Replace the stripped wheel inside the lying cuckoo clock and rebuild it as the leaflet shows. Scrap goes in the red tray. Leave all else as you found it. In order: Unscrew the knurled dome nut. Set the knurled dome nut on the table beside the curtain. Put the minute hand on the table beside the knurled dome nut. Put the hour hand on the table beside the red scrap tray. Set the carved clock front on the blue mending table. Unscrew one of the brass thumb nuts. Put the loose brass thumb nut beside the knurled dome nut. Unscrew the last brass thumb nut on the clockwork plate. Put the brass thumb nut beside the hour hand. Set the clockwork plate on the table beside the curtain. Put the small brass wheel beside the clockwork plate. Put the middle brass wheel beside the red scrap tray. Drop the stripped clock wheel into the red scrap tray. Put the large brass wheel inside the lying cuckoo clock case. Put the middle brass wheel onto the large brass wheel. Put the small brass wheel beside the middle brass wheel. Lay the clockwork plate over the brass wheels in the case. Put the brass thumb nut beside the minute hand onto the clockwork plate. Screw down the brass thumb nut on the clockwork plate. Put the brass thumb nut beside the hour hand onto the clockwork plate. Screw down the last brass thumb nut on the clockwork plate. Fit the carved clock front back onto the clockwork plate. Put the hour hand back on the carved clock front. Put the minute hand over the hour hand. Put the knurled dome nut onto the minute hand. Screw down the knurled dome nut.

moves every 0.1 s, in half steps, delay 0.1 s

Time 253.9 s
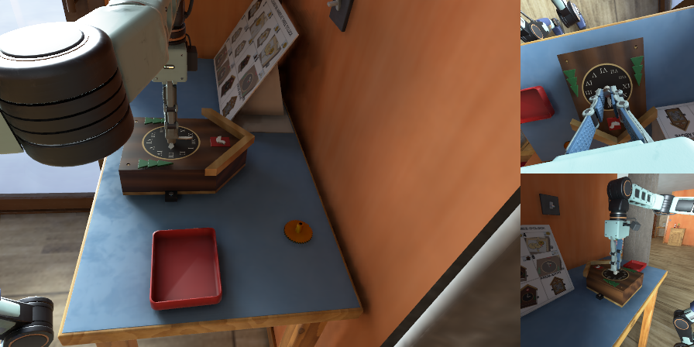C542 R467609404500600500458500591016e464542315

R500500500500390500500e501512502
R500500500500390500500
R500500500500390500500e501506498
R500500500500390500500e501508498
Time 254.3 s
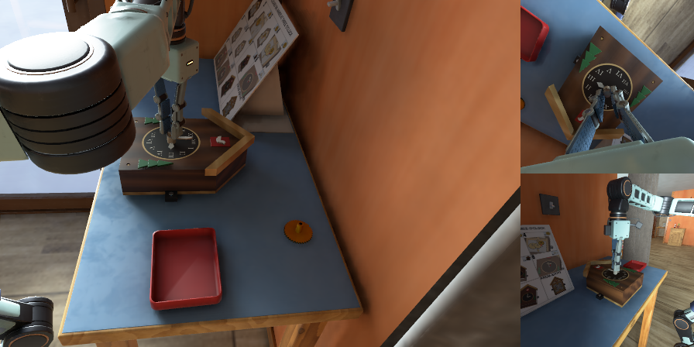C542 R467609404500600500404500529016e464544315

R500500500499390502500e501508498
R500500500499390502500e501506498
R500500500500390500500e501508504
R500500500500390500500e500506500
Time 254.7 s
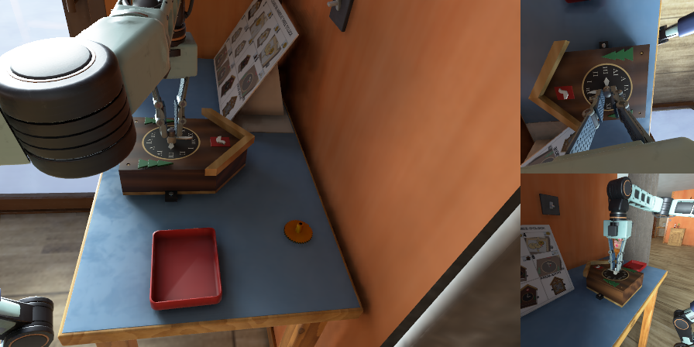C542 R467609404500600500414500449016e465545316

R500500500500390500500e500504500
R500500500500388500500e501508504
R502500501500390500500
R502500501500390500500e500502500
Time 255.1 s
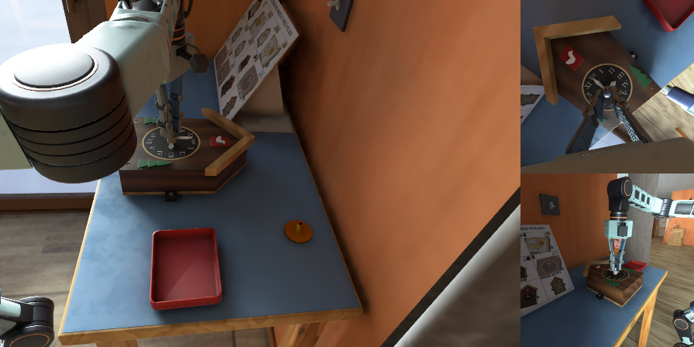C542 R467609404500600500481500402016e465546315

R502500501500390500500e500508500
R500500500500394500500e500506500
R500500500500414500500
R500500500500442500515e500502500
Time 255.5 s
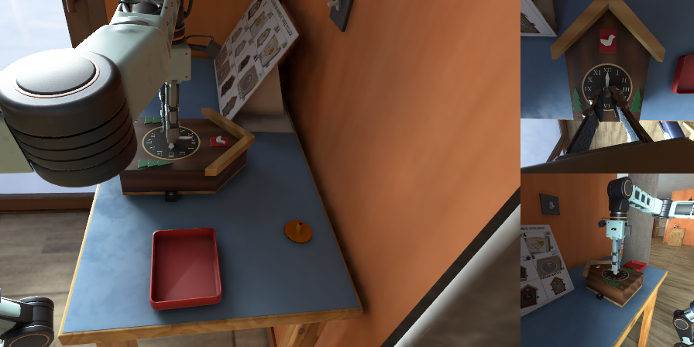C542 R467609404500600500557500418016e465547315

R502500501500490500511
R500500500500538500500e500502506
R500500500500576500500
R500500500500598500500e500498500
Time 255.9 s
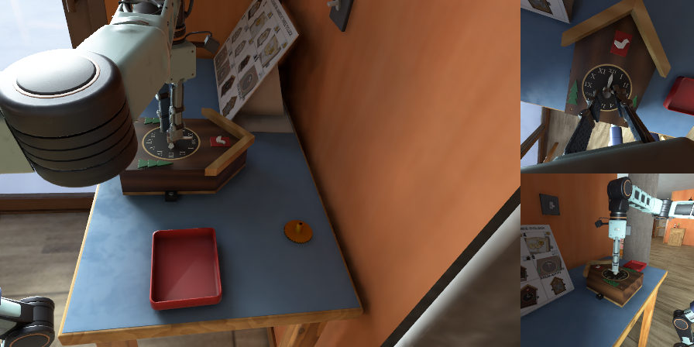C542 R467609404500600500553500415027e465547316

R500500500500608500500
R500500500500612500500e500498500
R500500500500612500500
R500500500500610500500e500496500
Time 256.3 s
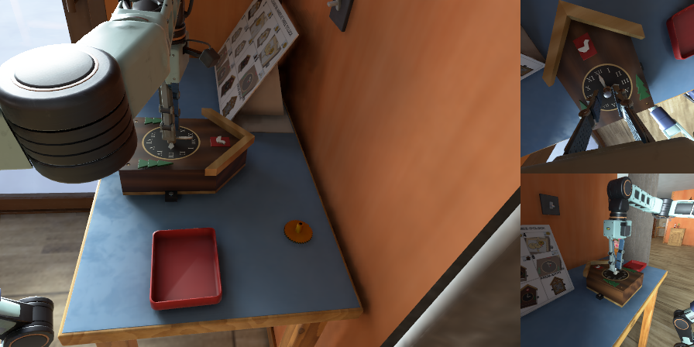C542 R467609404500600500475500403027e465546315

R500500500500610500500e500498500
R500500500500610500500e499494502
R500500500500610500500e499494502
R500500500500610500500e499494502
